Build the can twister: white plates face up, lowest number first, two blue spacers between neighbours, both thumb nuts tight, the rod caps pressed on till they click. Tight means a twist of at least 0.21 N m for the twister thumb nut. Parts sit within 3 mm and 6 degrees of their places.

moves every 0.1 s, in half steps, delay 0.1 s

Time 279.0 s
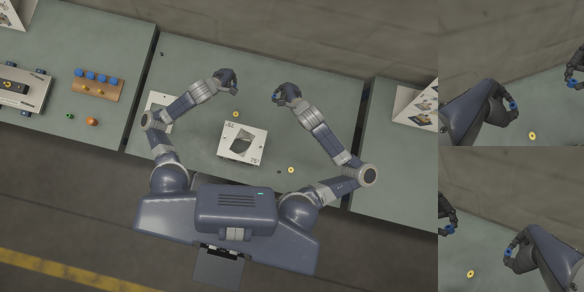C583 R566744329459591511525500597005t515533624i516559625m507545562r490543556l478542551e636726248 L524744340541591489475500403004t516465624i516439625m507455563r490457555l478458551e440751303

hold
B497500500
B487500500
B473500499
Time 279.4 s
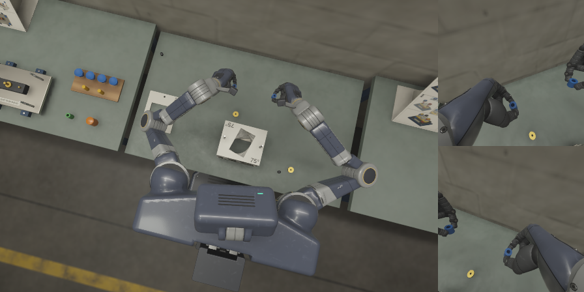C583 R566745328459591510525500597005t515533624i516559625m507545562r490543556l478542551e636726247 L524745339541591489475499403004t516465624i516439625m507455563r490457555l478458551e440751302

B459499499
B449499498
B443500498
B442500498
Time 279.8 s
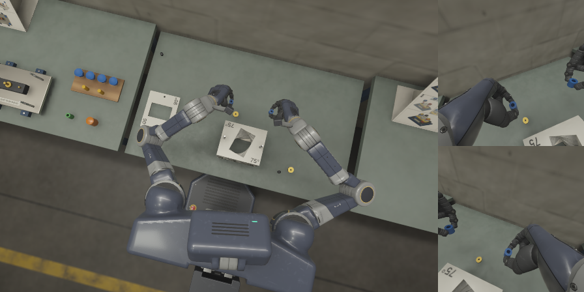C583 R562744309459591511525499597005t515533624i516559625m507545562r490543556l478542551e633725231 L519744320541591489474500403004t516465624i516439625m507455563r490457555l478458551e436751287

B443499499
B449499499
B458500499
B469500499
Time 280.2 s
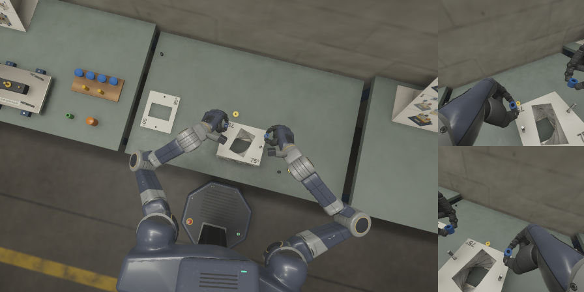C583 R557744285459591511525499597005t515533624i516559625m507545562r490543556l478542551e626726207 L514744296541591489474500403004t516465624i516439625m507455563r490457555l478458551e430751263

B482500499
hold
hold
hold
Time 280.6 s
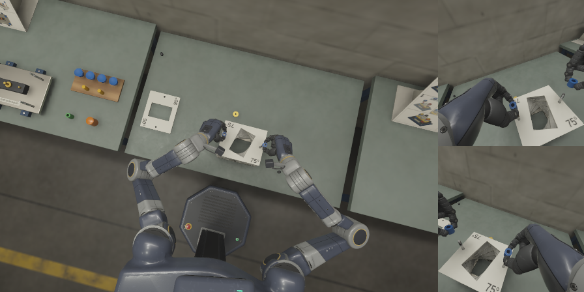C583 R555744278460591512526499597005t515533624i516559625m507545562r490543556l478542551e624726198 L512744289541591489474500403004t516465624i516439625m507455563r490457555l478458551e428751254

hold
hold
hold
hold
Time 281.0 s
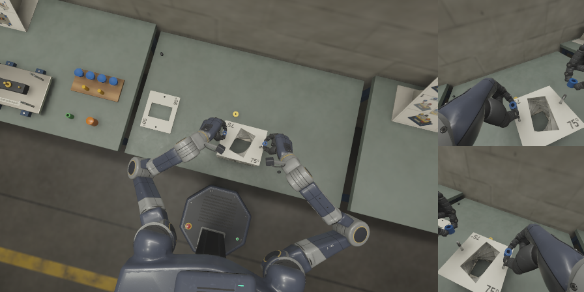C583 R555744279459591511526499597005t515533624i516559625m507545562r490543556l478542551e624726198 L513744290541591489474500403004t516465624i516439625m507455563r490457555l478458551e428751255

hold
hold
hold
R500518496 L502518496
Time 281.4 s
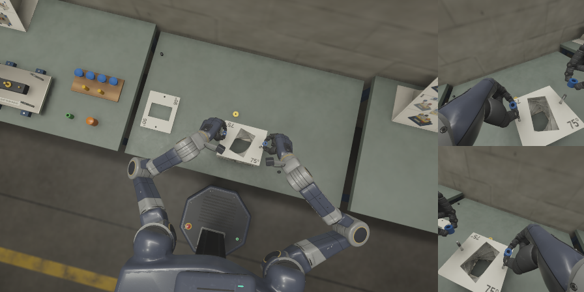C583 R555744279459591511526500597005t515533624i516559625m507545562r490543556l478542551e624726198 L513745291541591489474500403004t516465624i516439625m507455563r490457555l478458551e428751255

R502536496 L504536496
R502542498 L504542498
R500538498 L502536500
R498524498 L500524500
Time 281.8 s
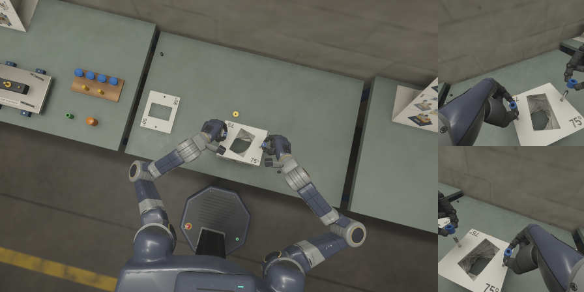C583 R556752279459591511526500597005t515533624i516559625m507545562r490543556l478542551e624730196 L514752291541591489474500403004t516465624i516439625m507455563r490457555l478458551e428755251

R498508498500502500500 L498508498
hold
L498500498
R500500498
hold
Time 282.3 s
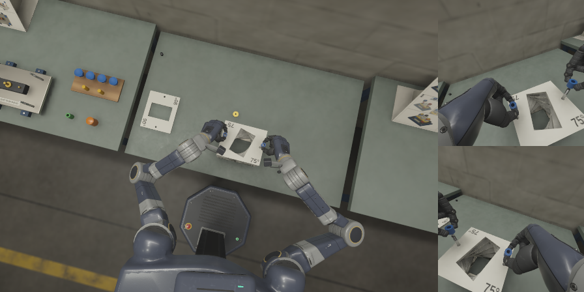C583 R555754279459591511526500596005t515533624i516559625m507545562r490543556l478542551e624732195 L513754291541591489474500403004t516465624i516439625m507455563r490457555l478458551e428758250

Lt500492498i501510497
hold
R498498498 L500498496
L500496496
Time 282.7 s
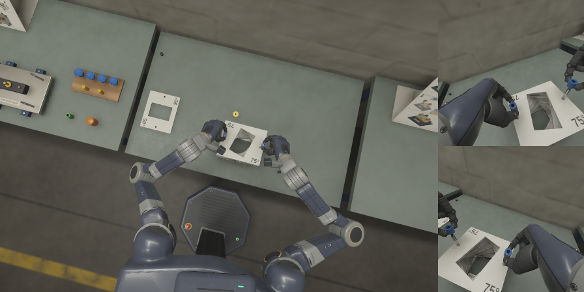C583 R556754279459591511526500596005t515533624i516559625m507545562r490543556l478542551e624732195 L513754291541591489474500403004t516466624i516439625m507455563r490457555l478458551e428758249

hold
hold
hold
R498508496 L498508496
R500516496500498500500e500502496 L498516496
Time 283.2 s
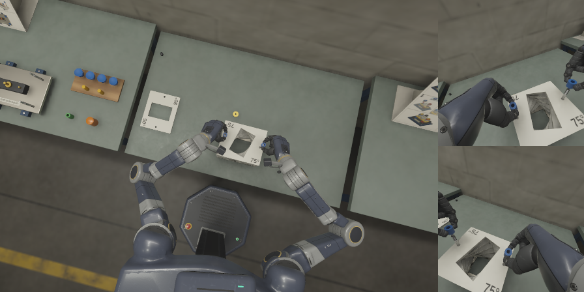C583 R555754279459591511526500596005t515533624i516559625m507545562r490543556l478542551e624732195 L514754291541591489474500403004t516466624i516439625m507455563r490457555l478458551e428758250

R500514496t500510497 L500516496
R500508498 L500510498
R500510498 L500508498
R500510498 L498508498
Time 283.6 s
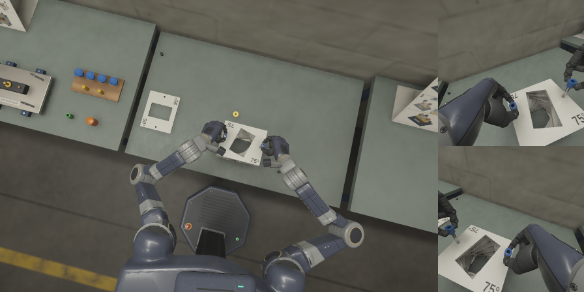C583 R555757279459591511525500597005t515533624i516559625m507545562r490543556l478542551e624733194 L513757290541591489474500403004t516466624i516439625m507455563r490457555l478458551e428760248

L498506498
R498500498
hold
hold
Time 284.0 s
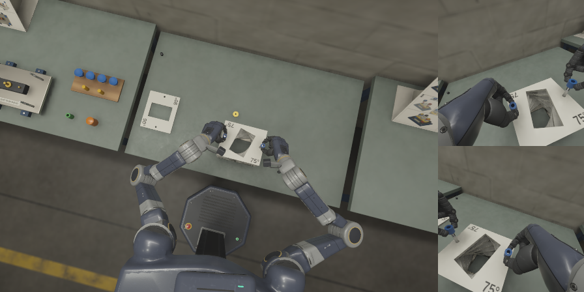C583 R556759279459591511526500597005t515533624i516559625m507545562r490543556l478542551e624734194 L513759290541591489474500403004t516466624i516439625m507455563r490457555l478458551e428761247

R500508498t501513496i502487496m500500501 L500508498t501487496i502512496r500500501l500500501
R500516498t502522491i504478491r500500501l501500501 L500516498t502478492i504521492m500500501r500501501
R498520498500502500500t503530487i505471486 L498520498t503471487i505528487e494510486
R498518500i505471486 L498518498i505528486e494508488
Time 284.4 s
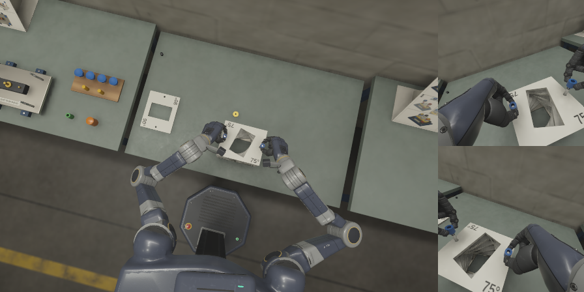C583 R556761279459591511526500597003t514534624i516559625m507545563r490542557l478542551e623736193 L513761290541591489474500403003t515465624i517440625m507455564r490457556l478458551e428762246

R500514500r500501499 L500514500t504471487i504529486m500500499r500499499e498508492
R500510502t505529488l500500499 L500510502502500500500t505471487e500506494
R500506498t506529487m500500499 L498506498i506528486e498504494
R498504494 L498504494
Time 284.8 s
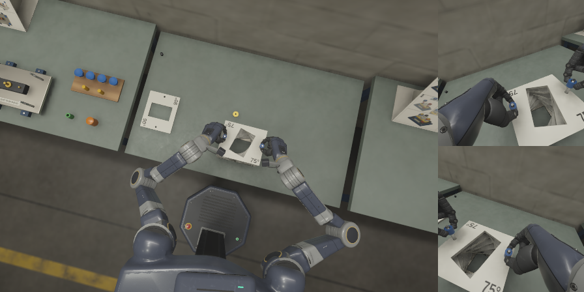C583 R555764279459591511526500597003t513534624i517558625m507545563r490543556l478542551e623738193 L513764291541591489474501404003t515465624i516440625m507455563r490457556l478458551e427764243

R498506496 L498506494
R500506500 L500506498
L500502500
Rt507529487
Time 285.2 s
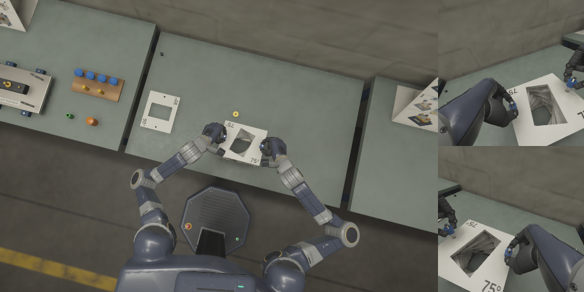C583 R556766279459591511526500596003t513534624i517559625m507545562r490543556l478542551e623738192 L513765290541591489474500403003t515465624i516440625m507455563r490457556l478458551e427765242

hold
hold
R498514498 L500514498
R498528498 L500528498
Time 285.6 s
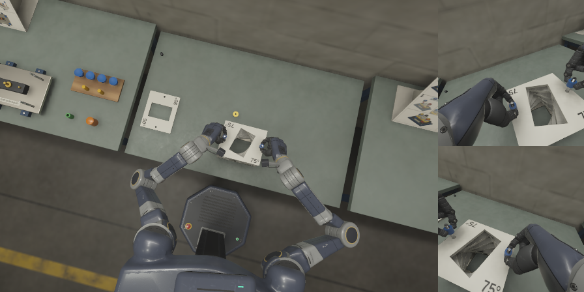C583 R556766279459591511526500596003t514534624i517559625m507545562r490543556l478542551e623739192 L513766290541591489474501403003t515465624i516440625m507455563r490457556l478458551e427765242

R498530498500500502500 L498530498
R498524498 L498526498
R498516498 L498514498
Rt507529487 L498504498
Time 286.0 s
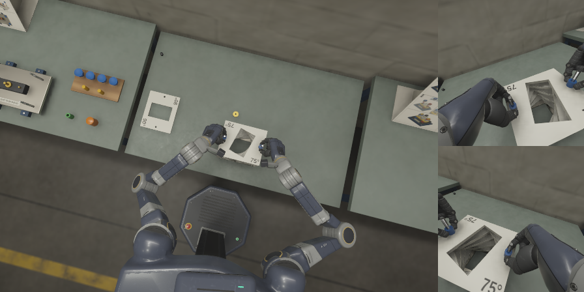C583 R555771279458590511526500596003t514534624i517559625m507545562r490543556l478542551e622743190 L513772290541591489474500404003t515465624i516440625m507455563r490457556l478458551e427768238

hold
hold
Rt503516495i502485495 L500500498498500500500t502484495i503515495
Rt499500500i501500500 Lt499500500i500501500
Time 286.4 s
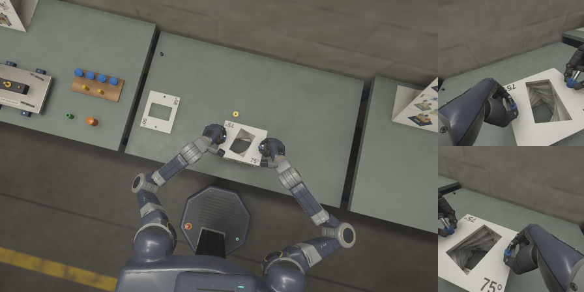C583 R556772279459590511526500596003t515534624i517559625m507545562r490543556l478542551e621743190 L513772290541591489474501403003t515465624i516440625m507455563r490457556l478458551e427769237

Rt499499500i500501500 Lt500501500i500499500
Rt499498500i499502500 Lt500502500i499498500
Rt500497499i499503499 Lt500503500i499497500
Rt500492500i499508500m500500502r500499502l500499501 Lt500509500i500492500m500500502r500501502l500500501
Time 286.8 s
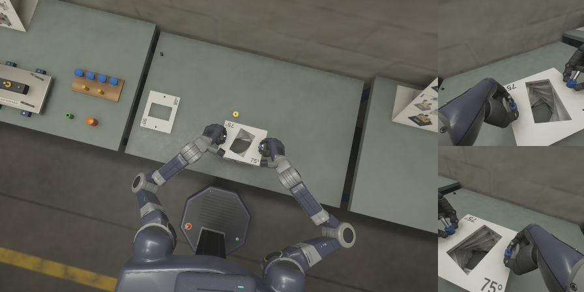C583 R555772279458590511526500596007t514531624i516562626m507545562r490543556l478542551e621743190 L513772290541591489474500403007t515468625i515437625m507455563r490457556l478458551e427768238

Rt501492500i499508500m500497504r500500504l501497503 Lt500509500i500492500m500500504r500502505l501503503
Rm500498507r500499504l500499504 Lt500509500i500495500m500501504r500501504l500501503
Rm500499507l500499503 Lt500503500m500502508r500503504l501502505
Rm499500506r500497504l500501504 Lm500501507r500502504
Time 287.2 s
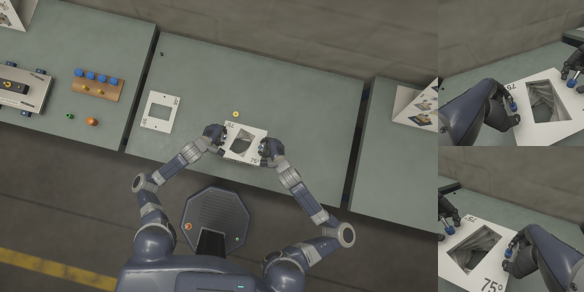C583 R555772279459590511526500596018t515523624i515570626m507543568r490542560l478540554e621743190 L513772290541591489474500403020t515478625i515430625m507456567r490458560l478460554e427768238

R508498496m499501504r500498504e506490496 L490496500t500499500l501501504
R524496492m500500502r500499505 L474494504r500500502
R542488487m500501502r500500502l500500501 L458490509m500500501r500500502
R554480483r500500501 L444482513e472492488
